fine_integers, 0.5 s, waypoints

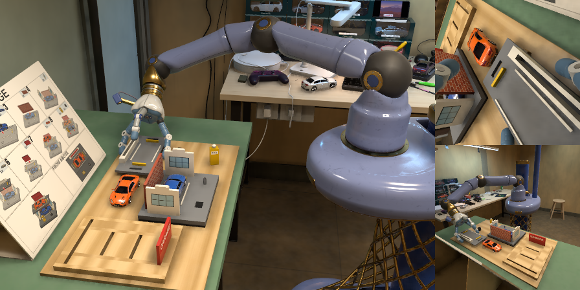R 623 -169 50, 26 77 -58, -18 -55 -82, 116, tips 0 -66 146, 57 33 147, -57 33 147. Base. Camera 610 977 684, -14 -86 -49, -99 16 0
62254,-16852,4966,-21669,3485,-1850,11553,0,-6571,14648,5710,3250,14692,-5702,3302,14693,0,0,0

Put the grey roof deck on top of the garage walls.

62256,-16858,4923,-21681,3490,-1856,10049,0,-5841,14644,5095,2935,14687,-4994,2918,14686,-6,-10,0
